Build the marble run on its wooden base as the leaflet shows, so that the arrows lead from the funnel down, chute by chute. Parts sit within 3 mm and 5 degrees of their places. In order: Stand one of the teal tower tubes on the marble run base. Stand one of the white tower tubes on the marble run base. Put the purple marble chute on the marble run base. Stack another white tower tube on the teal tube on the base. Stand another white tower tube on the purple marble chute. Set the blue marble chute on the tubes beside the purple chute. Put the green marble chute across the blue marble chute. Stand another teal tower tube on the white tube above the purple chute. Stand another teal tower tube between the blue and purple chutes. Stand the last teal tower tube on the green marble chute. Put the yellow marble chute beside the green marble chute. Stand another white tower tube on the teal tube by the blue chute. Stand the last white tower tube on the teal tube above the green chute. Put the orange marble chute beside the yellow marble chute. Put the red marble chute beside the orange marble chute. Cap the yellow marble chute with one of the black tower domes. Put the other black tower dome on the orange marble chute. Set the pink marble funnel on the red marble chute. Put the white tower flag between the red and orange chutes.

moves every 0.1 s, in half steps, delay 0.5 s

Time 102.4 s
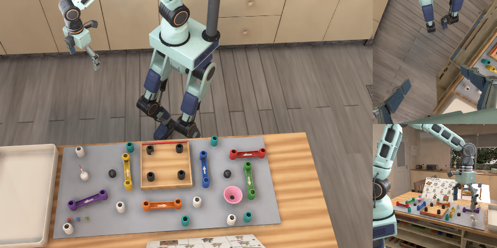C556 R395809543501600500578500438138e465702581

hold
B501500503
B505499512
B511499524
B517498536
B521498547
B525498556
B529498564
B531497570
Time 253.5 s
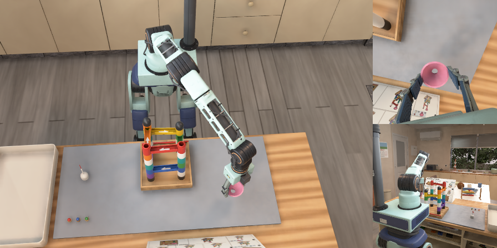C556 R553847414500600499583500555074e500745478

R443412524e461450540
R438416528e461450544
R432420531
R426428532
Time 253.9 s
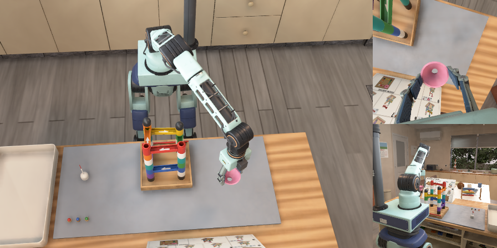C556 R546824417500600500583500555074e494731485

R421434533
R418442534
R417452536
R422468534
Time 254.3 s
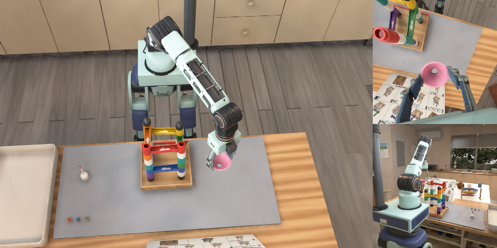C556 R534804422500600499583500555074e485719494

R434482530502500504500
R451498522
R468512513
R481514507
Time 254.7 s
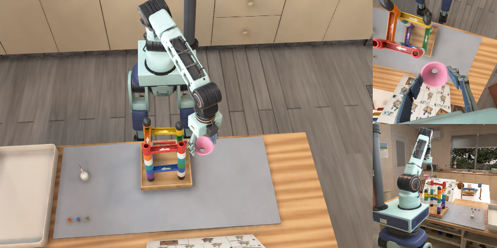C556 R518790429501600499583500555074e477709507

hold
R498500499
hold
hold
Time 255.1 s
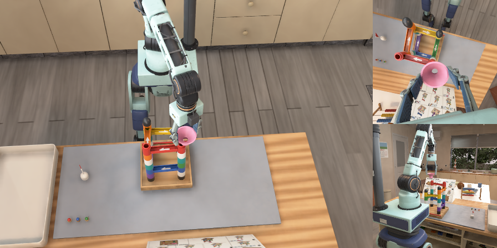C556 R503785436499600500583500555074e473704517

hold
R502512501498500499500
R502524501
R501524503
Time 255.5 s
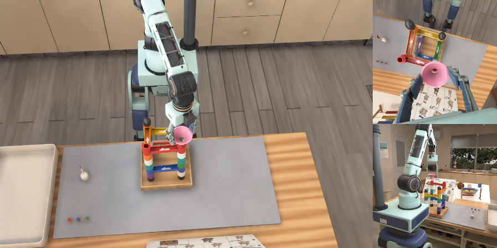C556 R501787437499600501583500555074e472704518

R500520500499500502500
R500516500
R500510500
R500504500
